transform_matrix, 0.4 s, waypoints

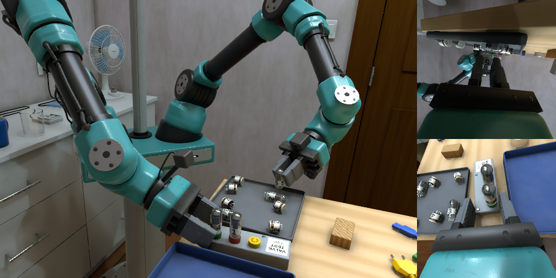R 745 -88 923, 64 65 -41, 72 -70 0, 49. L 661 135 943, 17 -84 -52, 98 18 4, 18. Camera 1161 -317 1253, -84 43 -34, 45 89 4
right matrix: 0.283 0.716 0.639 0.745 0.295 -0.698 0.652 -0.088 0.912 0.004 -0.409 0.923; gripper: 0.049
left matrix: -0.058 0.984 0.171 0.661 0.518 0.176 -0.837 0.135 -0.853 0.040 -0.520 0.943; gripper: 0.018

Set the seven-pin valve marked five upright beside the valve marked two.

right matrix: 0.284 0.715 0.639 0.745 0.295 -0.699 0.651 -0.088 0.912 0.004 -0.409 0.923; gripper: 0.039
left matrix: -0.115 0.968 0.224 0.659 0.435 0.252 -0.864 0.142 -0.893 -0.002 -0.450 0.926; gripper: 0.000
